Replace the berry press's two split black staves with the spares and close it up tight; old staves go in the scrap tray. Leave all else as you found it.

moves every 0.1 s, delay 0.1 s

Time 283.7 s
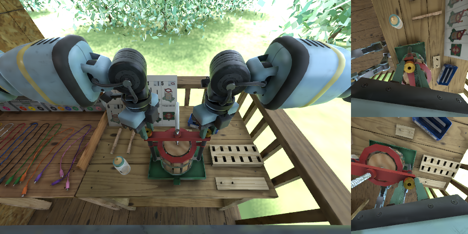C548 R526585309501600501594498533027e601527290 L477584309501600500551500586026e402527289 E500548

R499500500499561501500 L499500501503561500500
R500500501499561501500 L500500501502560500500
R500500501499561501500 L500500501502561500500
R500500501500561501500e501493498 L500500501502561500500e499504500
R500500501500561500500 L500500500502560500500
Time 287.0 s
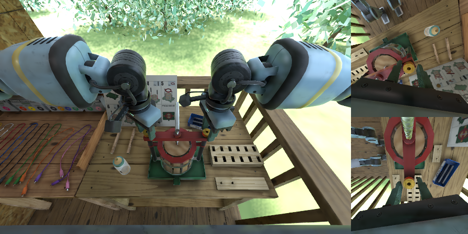C548 R527585309500600500468500595039e601531290 L476585308500600502415499552039e401526289 E500548

R499499501500440500500 L501500500500440499500
R499500501500442500500e499503501 L501500500500441499500e501492499
R499501500500441500500 L501500500499441500500
R499500500500441500500 L500499500499441500500
R499500500500441500500e499504501 L500500500500441499500
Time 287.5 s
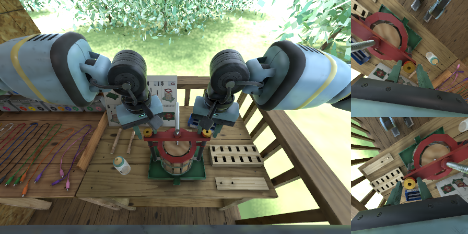C548 R527585310501600500401501516039e601534291 L477585308500600501414501449039e402522288 E500548

R499500500501441501500 L500500500500441499500
R499500500500444501461 L501500500500445500461e503491499
R500500500500462500500 L501500500500462500500
hold
R501500501500516499500e499495500 L499500499500516500500
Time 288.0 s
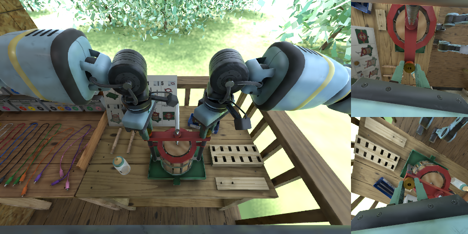C548 R526585309500600500425500434026e600536291 L477585308500600502485502401028e403519288 E500548

R502500501500542499500 L499500499500542500500
R502500501500555499500 L499500499500555501500
R502500500500558499500 L499500499500558501500
R502500500500557499500e501494499 L499500499500557501500e500505501
R502500500499557499500 L499500499500557501500
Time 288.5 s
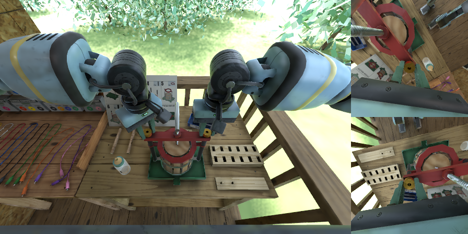C548 R526585310500600500400500507026e601535291 L477585308501600502419502441028e402522288 E500548

R502500500499557499500 L499500499500558502500
R502500499499557499500 L498500499501558502500
R502500499499557499500e499494500 L498500499501558502500e500503501
R501500499498557499500 L498500499501558502500
R501500499498556499500 L498500500501558502500
